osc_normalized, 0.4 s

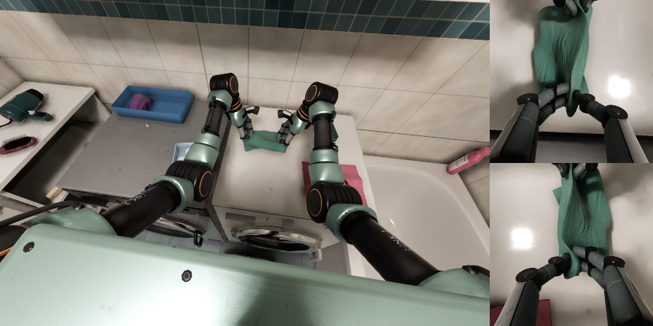R 614 -67 917, 2 34 -94, 100 1 2, 2, tips 0 -8 144, 12 10 146, -12 13 145. L 618 72 916, 0 -33 -94, -100 0 0, 3, tips 0 9 144, 12 -10 146, -12 -13 146. Base. Head 9 57. Camera 124 10 1482, 53 8 -84, 15 -99 0

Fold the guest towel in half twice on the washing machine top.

[0.025, -0.005, -0.071, -0.021, 0.031, -0.001, 1.00, 0.000, 0.000, 0.000, 0.000, 0.000, 0.000, 0.000, 0.000, 0.000, 0.009, 0.001, -0.064, 0.000, 0.000, 0.000, 1.00, 0.000, 0.000, 0.000, 0.000, 0.000, 0.000, 0.000, 0.000, 0.000, 0.000, 0.000, 0.000, 0.000, 0.000]
